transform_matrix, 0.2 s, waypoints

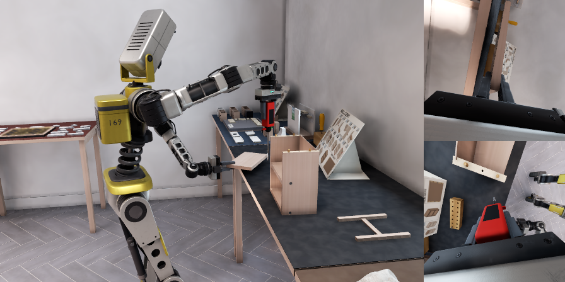R 584 -52 1118, 0 0 -100, -98 -20 -1, 42. L 503 155 842, 100 -4 -2, 2 1 100, 16. Base. Camera -223 -1464 1432, 35 90 -25, 93 -37 -3
right matrix: 0.204 -0.979 0.005 0.584 -0.979 -0.204 0.004 -0.052 -0.003 -0.005 -1.000 1.118; gripper: 0.042
left matrix: 0.039 0.018 0.999 0.503 0.999 0.011 -0.039 0.155 -0.012 1.000 -0.018 0.842; gripper: 0.016
base: 0.000 0.000 0.000

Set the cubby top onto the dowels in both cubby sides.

right matrix: 0.190 -0.982 0.001 0.584 -0.982 -0.190 0.004 -0.052 -0.004 -0.002 -1.000 1.118; gripper: 0.032
left matrix: 0.322 0.000 0.947 0.498 0.947 0.009 -0.322 0.164 -0.009 1.000 0.003 0.842; gripper: 0.000
